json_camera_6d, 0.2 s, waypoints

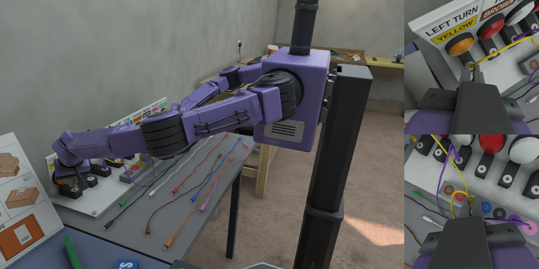R -225 77 1199, -65 74 18, -20 -39 90, 9. L -419 152 1007, -28 57 78, 89 -15 43, 10. Base. Camera 634, 4 -92 -40
{"right": {"position": [-0.225, 0.077, 1.199], "rotation": [-0.736, -0.543, -0.404, -0.201, -0.394, 0.897], "gripper": 0.009}, "left": {"position": [-0.419, 0.152, 1.007], "rotation": [-0.361, -0.810, 0.462, 0.890, -0.151, 0.430], "gripper": 0.010}, "base": [0.000, 0.000, 0.000]}

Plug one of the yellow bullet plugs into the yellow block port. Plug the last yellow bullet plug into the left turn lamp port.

{"right": {"position": [-0.225, 0.084, 1.202], "rotation": [-0.737, -0.543, -0.403, -0.201, -0.393, 0.897], "gripper": 0.000}, "left": {"position": [-0.420, 0.160, 1.010], "rotation": [-0.362, -0.810, 0.462, 0.890, -0.152, 0.430], "gripper": 0.000}, "base": [0.000, 0.000, 0.000]}
